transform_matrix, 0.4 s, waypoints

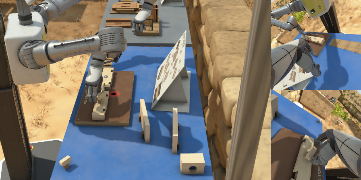R 348 -231 879, 0 -1 -100, -50 -86 1, 54, tips 13 16 134, 26 86 135, 7 86 135, -11 44 71. L 663 241 973, 0 0 -100, 70 71 0, 19, tips 16 -25 122, 17 -76 124, 7 -47 80, -11 -44 71. Camera 227 -1806 1923, 16 82 -54, 98 -20 -1
right matrix: 0.863 -0.505 -0.003 0.348 -0.505 -0.863 -0.009 -0.231 0.002 0.010 -1.000 0.879; gripper: 0.054; thumb: 0.013 0.016 0.134; index: 0.026 0.086 0.135; middle: 0.007 0.086 0.135; ring: -0.011 0.044 0.071
left matrix: -0.709 0.705 -0.004 0.663 0.705 0.709 -0.002 0.241 0.001 -0.004 -1.000 0.973; gripper: 0.019; thumb: 0.016 -0.025 0.122; index: 0.017 -0.076 0.124; middle: 0.007 -0.047 0.080; ring: -0.011 -0.044 0.071

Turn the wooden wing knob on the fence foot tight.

right matrix: 0.874 -0.486 -0.001 0.370 -0.486 -0.874 -0.003 -0.260 0.001 0.003 -1.000 0.879; gripper: 0.056; thumb: 0.013 0.014 0.134; ring: -0.011 0.044 0.070
left matrix: -0.710 0.705 -0.003 0.663 0.705 0.710 -0.001 0.241 0.002 -0.003 -1.000 0.973; thumb: 0.016 -0.026 0.122; middle: 0.007 -0.047 0.079
